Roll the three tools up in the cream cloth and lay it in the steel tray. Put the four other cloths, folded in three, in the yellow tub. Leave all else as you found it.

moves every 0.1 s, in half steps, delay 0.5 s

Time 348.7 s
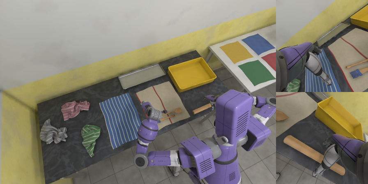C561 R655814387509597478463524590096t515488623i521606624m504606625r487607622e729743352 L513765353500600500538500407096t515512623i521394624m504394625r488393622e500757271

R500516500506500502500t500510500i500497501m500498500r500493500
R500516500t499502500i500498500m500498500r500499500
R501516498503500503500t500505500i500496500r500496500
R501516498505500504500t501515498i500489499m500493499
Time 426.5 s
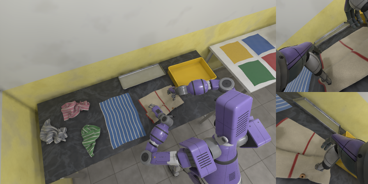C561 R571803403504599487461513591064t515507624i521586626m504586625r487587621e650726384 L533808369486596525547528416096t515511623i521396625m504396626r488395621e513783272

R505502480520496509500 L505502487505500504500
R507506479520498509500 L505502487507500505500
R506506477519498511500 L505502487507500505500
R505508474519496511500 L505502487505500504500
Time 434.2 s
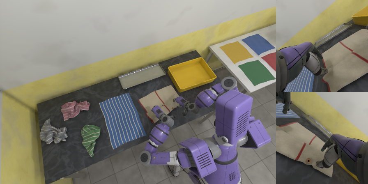C561 R581809387490598518449479584025t515518624i515572625m506544574r490540566e655724384 L533802367489597521547524415025t515481625i515426625m506457574r490460566e511781274

R504512501491498495500t500505500i500495500 L489496524492500497500
R504512501493498495500t500505500i500495500 L491498524493500495500
R506514502493498495500t500505500i500495500 L491500524491500495500
R506516502493498495500t499505500i500495500e508512503 L489498524493500495500
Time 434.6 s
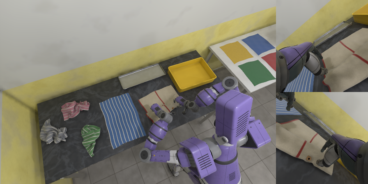C561 R582811387493599512448486584018t515523624i516567625m506544574r490540566e655724385 L531801371492599515548517414025t515481625i515426625m506457574r490460566e512781280

R504514499493500495500t499505500i500495500e513518505 L492498523495500496500
R502512501492500497500t500505500i501495500e511518504 L493498519494500498500
R502508501t500505500i501494500e506510502 L495498515494500498500
R502506501497498497500t500505500i501494500e504504501 L494502511
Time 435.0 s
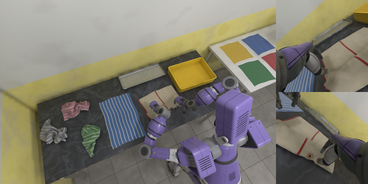C561 R583814388497600506446493584008t516529624i516561626m506544574r490540566e656724385 L530801375495599510548511413025t515481625i515426625m506457574r490460566e512780286

R500500500t500505500
R500502500500500500500t500505500
Rt500505499i500496499
R500500500m500500498r500500498
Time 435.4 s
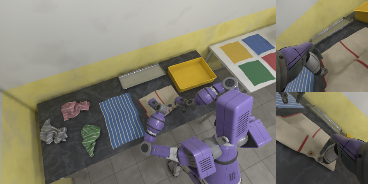C561 R584817388499600501446499584000t515535625i516555626m506544574r490540566e658727385 L528801380498600504549505413025t515481625i515426625m506457574r490460566e513779291

Rt500505498m500500497r500500497
Rt501506498i501495498m500500497
Rm500500497r500500497
R500504500
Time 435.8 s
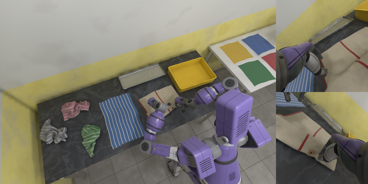C561 R584817388500600500445500584000t515539625i517551625m506544574r490540566e658727385 L527801381498600504549504413025t515481625i515426625m506457574r490460566e513779291

R500508500m500500498r500501498
R500512500t501504499i501496499
R498514499
R497516497t501504498
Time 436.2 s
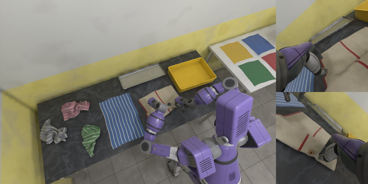C561 R584817387500600500445500584000t515540625i517551625m506544571r490541563e658727385 L527801381498600504549504413025t515481625i515426625m506457574r490460566e513779291

R495516496
R493516495
R489514494t500504499
R488508492
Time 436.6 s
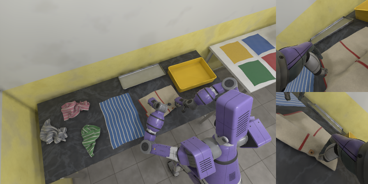C561 R584819387500600500445500584000t515540625i517552626m506544569r490541561e657729385 L527801381498600504549504413025t515481625i515426625m506457574r490460566e513779291

R486504491t501510497i502488496
R484504490t503524489i505475487m500500499
R485502488t505536481i507464477m500500498r500500498
R484500490t506536480i507464476m500500497r500501497
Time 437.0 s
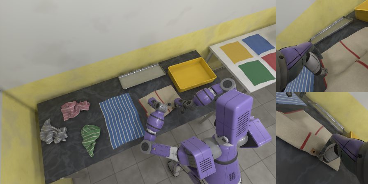C561 R583823387500600500445500584000t515540624i517551626m506544569r490541561e655732385 L527801381498600504549504413025t515481625i515426625m506457574r490460566e513779291

R484500490i508465477m501500497
R486500491t509534481m501500497r500501497
R488500492t510524487i504481486m500501498
R491500495t510521489i504485488m500500498
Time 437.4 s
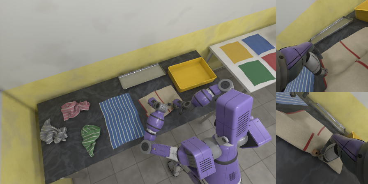C561 R580824385500600500445500584000t513541624i517549625m506544568r490541561e652733385 L527800381498600504549504413025t515481625i515426625m506457574r490460566e513779291

R493500495m500500498
Ri504484488
hold
hold
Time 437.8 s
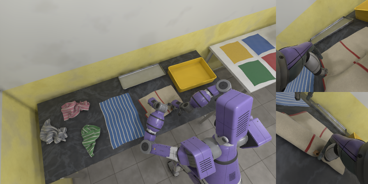C561 R577824383500600500445500584000t509555617i520531617m507545565r490543557e649734384 L527800381498600504549504413025t515481625i515426625m506457574r490460566e513779291

Ri504483487
hold
hold
hold
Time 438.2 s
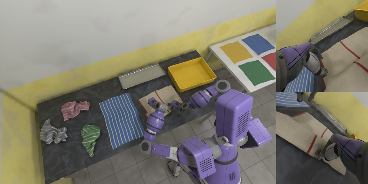C561 R575824382500600500445500584000t509555618i520533617m506546564r490543556e648734384 L527801381498600504549504413025t515481625i515426625m506457574r490460566e513779291

hold
hold
hold
hold
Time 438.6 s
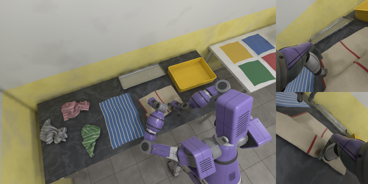C561 R575824382500600500445500584000t509555618i520532618m506546564r490543556e648734384 L527801381498600504549504413025t515481625i515426625m506457574r490460566e513779291

hold
hold
hold
hold
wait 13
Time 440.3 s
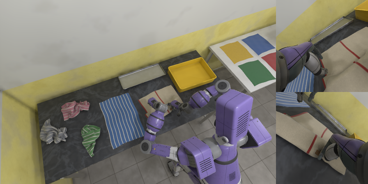C561 R575824382500600500445500584000t509555618i520532617m506546564r490543556e648734384 L527801381498600504549504413025t515481625i515426625m506457574r490460566e513779291

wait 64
Ri503485489
hold
Ri504484488
Ri504483487
R502494501t510515492i503487491m500499500 L499500502
R507480505t508495501i499509502m500500502r500499504 L498502506
R512464513500504500500t504473506i496534508m500498505r500500506e516466502 L496504516498500499500
R515450524499506502500t503469506i495542507m500498509r500498508e523458502 L495508526
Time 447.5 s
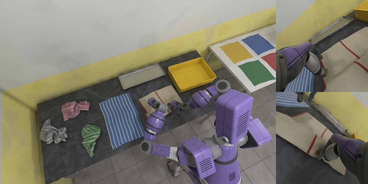C561 R575824382500600500445500584000t509555618i520533618m506546564r490543556e648734384 L527801381498600504549504413025t515481625i515426625m506457574r490460566e513779291

R511446540498508499500t503468505i496537507r500498506 L492510533498500499500e509502529
R504450554498508499500t505480502i498519501m500499504 L491512537496498499500
R494456566500508500500m500500502 L490506541
R488472570500508500500 L490514539498500499500
R483478570500506500500 L490510535498498499500
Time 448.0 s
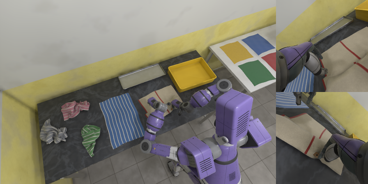C561 R577818384500600500447500585000t508545620i518546621m506544568r490542561e651728385 L527801383498600503549503413025t515481625i515426625m506457574r490460566e514779294

R482486563500506500500 L491510531
R484492552 L493506525
R487498536502502501500 L496504518
R492500523502502501500 L499502510501500498500
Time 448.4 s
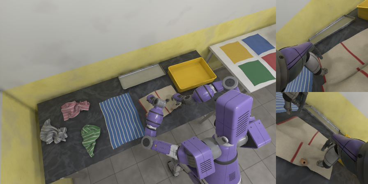C561 R578808396500600500452500588027t515517624i515576625m506543574r490540566e655722384 L525804391499600501549501413025t515481625i515426625m506457574r490460566e517779301

hold
hold
hold
R500500500 Lt500501500i500498500
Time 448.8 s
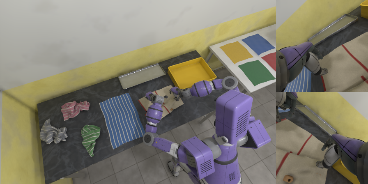C561 R574806408500600499455501589028t515517624i515577625m506544574r490540566e653723384 L523805397500600500550500414025t515481625i515426625m506457574r490460566e519779306

Lt500507501i500490501m499499511r500501505
Lt500518501i501482501m498490531r499499524
Lt500526499i502476499m498462546r498473550
Lt500524498i503482499m498441537r498446549
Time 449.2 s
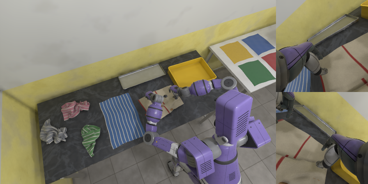C561 R573806410500600500456500590028t515517624i515577625m506544574r490540566e652723384 L523805398501600500550500413025t515481625i515426625m506457574r490460566e519779306

Li505488498m500449517r498438527
Li504494499m501476502r500465505
Lt500502500m500491499r500483498
Lr500493498
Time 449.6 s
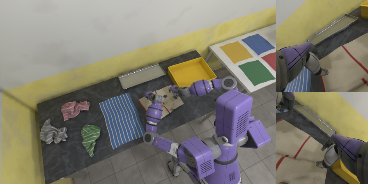C561 R573806410500600500456500590028t515517624i515577625m506544574r490540566e652723384 L523805398501600500550500413046t515493626i516411627m505452598r489461583e519779306

hold
hold
Rt500499501i500502501 Lr500499500
Rt500493501i501509501m499501511r500499505
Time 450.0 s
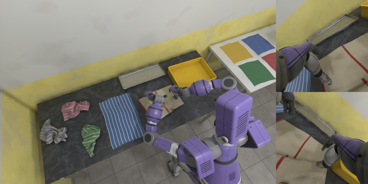C561 R573806410500600500456500590028t515517624i515577625m506544574r490540566e652723384 L523805398501600500550500413096t515512623i521394624m504397625r488400623e519779306

Rt500483501i503519501m498509531r500502526
Rt500477499i505521499m498537546r498529551
Rt500479498i505518498m498559537r497557548
Ri503511498m500551517r498557526
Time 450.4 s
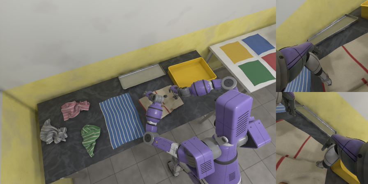C561 R573806410500600500456500590029t515516624i515577625m506544574r490540566e652723384 L523805398501600500550500413096t515512623i521394624m504394625r488393621e519779306

Rm500524502r501533506
Rm500509499r501515498
Rr500509498
hold
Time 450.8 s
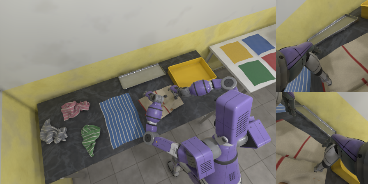C561 R573806410500600500456500590081t515493624i520601625m504578623r487566618e652723384 L523805398501600500550500413096t515512623i521394624m504394625r488393621e519779306

hold
R498500506t500510501i500495501m500494500r500494500 L499500504t500495501i500505501m500506500r500506500
R496500511t500515501i500489501m500488500r500488500 L498502506t500489501i500511501m500511500r500512500
R493502519500502500500t500515501i500489501m500488500r500488500 L499502510t500488501i500511500m500512500r500512500
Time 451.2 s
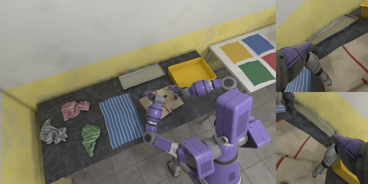C561 R573806410500600500456500590096t515488623i521606624m504605625r488604622e652723384 L523805398501600500550500413096t515512623i521394624m504394625r488393621e519779306

R493502525t500512500i500492499m500488500r500488500 L498502512t500487500i500508499m500512500r500512500
R492502527t500513500i500491499m500488500r500488500 L497502514t500488500i500508499m500512500r500512500
R492504529t500513500i500490500m500488500r500488500 L497506514t500488500i500512500m500512500r500512500
R492508529498502499500t500512500i500488500m500488500r500488500 L499508515t500487500i500513500m500512500r500512500
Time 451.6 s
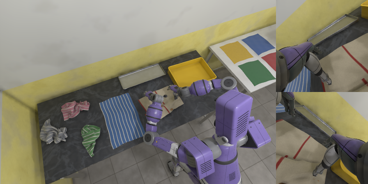C561 R573806411500600500456500590087t515497624i521599626m504600625r488600622e652723384 L523806399501600500550500413091t515507624i521401626m504400625r488400622e519779306

R491508531t500504500i500488500m500488500r500489500 L498508516499500502500t500489500i500513500m500512500r500512500
R489508530t500502500i500490500m500495500r500495500 L496508516t500498500i500502500m500501500r500505500
R492510529502502501500t500502500m500496500r500496500 L496510516t501487498i500508499m500504499r500504500
R492514527t500499500i500499500m500499500e493532502 L497514514t500498500i500503500m500503500
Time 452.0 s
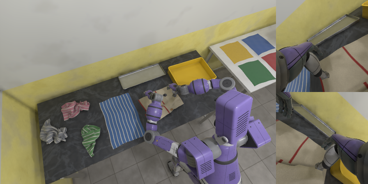C561 R571806417500600500456500590056t515514624i521586625m504584625r488584622e650725384 L523806401501600500550499414061t515491624i521414625m504415625r488416621e520778309

R492514527t501507499i500496499m500496499 L499516515i500501500m500501500
R494518528500502500500t500502500i500499500m500499500 L497518514t500488498i500507499m500505500
R491518524500502500500t500505500i500497500m500499500 L496518516t500501500i500501500m500501500
R492522523t500498500i500502500m500501500 L497522514t500493499i500504500m500503500
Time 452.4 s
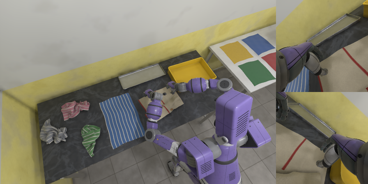C561 R570808423500600499458501591039t515519624i521573626m504574625r488574622e647729384 L522808405500600499550499414042t515480624i521425625m504423625r488425622e522778311

R495522520500502500500 L497524514t500507501i500497501m500499500
R496524518t500498500 L498526512
R496528516 L499526510i500497500
R496530511 L497530508
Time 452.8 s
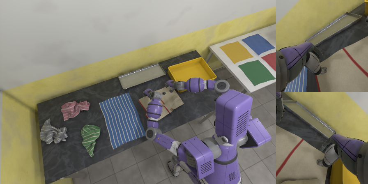C561 R568812429500600499459501591033t515523624i521571625m504572625r488572622e644735383 L522812408500600499550499414027t515472623i521431625m504428625r488427622e524779314

R497530508 L497530508
R499528508 L500528506
R498526506 L501524504
R499518504 L499520502
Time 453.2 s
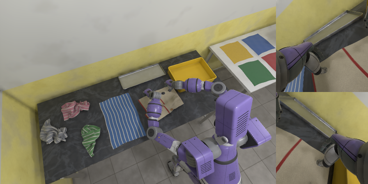C561 R567817433500600499460501591036t515521624i521573625m504572625r488572622e641740382 L521817411500600499550499413035t515478624i521428625m504428625r488427622e526780315

R499512502 L499512502
R500506500 L499506502
R500502500
hold
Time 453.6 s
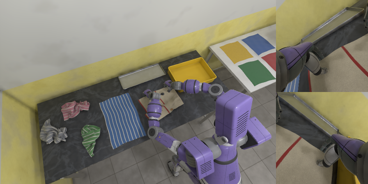C561 R567823435500600499460501591036t515521624i521573625m504572625r488572622e638745381 L521823412500600499550499414036t515478624i521428625m504428625r488427622e528781316

hold
hold
hold
R500506500 L500504500
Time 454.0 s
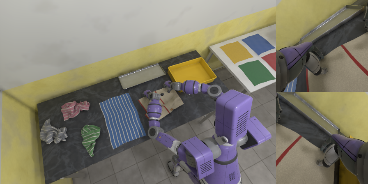C561 R566825435500600499460501591036t515521624i521573625m504572625r488572622e638746381 L521825412500600499550500414036t515478624i521428625m504428625r488427622e529781316

R500510500 L500510500
R500514500 L500514500
R500512500 L500514500
R501514498 L501514498
R501512498 Lm500500501
Ri501500501m500501501
R500510500 L500512500t500501500i500500501
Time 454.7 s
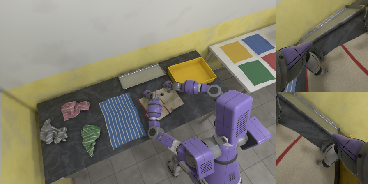C561 R566826435500600499460501591036t515521624i521572625m504572625r488572622e637747381 L521826412500600500550500414036t515478624i521428625m504428625r488427622e529782316

hold
Li500499501
hold
Lm501498500
Rt500503500i500497500m500498500r500497500 Lt500498500i500503500m500502500r500503500
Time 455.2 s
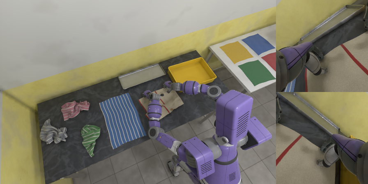C561 R566826435500600500460500592035t515521624i521571625m504572625r488572622e637747380 L521826412499600501550501414035t515479624i521429625m504429625r488427622e529782316

R501510498t500505500i500495500m500495500r500495500 L501512498t500495500i500506500m500505500r500505500
Ri500495500r500495500 Lr500505500
Rt500505500i500495500m500495500r500495500 Lt500496500i500506500m500505500r500505500
R501508498t500505500i500495500m500495500r500495500 Lt500496500i500506500m500505500r500505500
Rt500505500i500495500m500495500r500495500 L499510497t500496500i500506500m500505500r500505500
Rt500506500i500495500m500495500r500495500 Lt500496500i500506500m500505500r500505500
Rt500506500i500494500m500495500r500495500 Lt500495500i500506500m500505500r500505500
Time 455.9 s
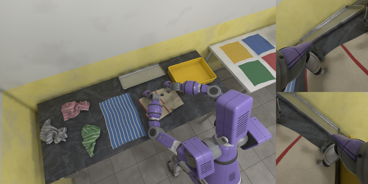C561 R566826435500600500460500592029t515523624i521568625m504568625r488568622e637747381 L521826413499600501550501414028t515476624i521433626m504432625r488432622e529782316

Rt500507499i500493499m500495500r500495500 Lt500495500i500506500m500505500r500505500
Rt500508499i500493499m500495500r500495500 L501512498t500495500i500506500m500505500r500505500
Ri500494500m500495500r500495500 Lt500494500i500506500m500505500r500505500
Rt500506500m500495500r500495500 Lt500494500i500506500m500505500r500505500
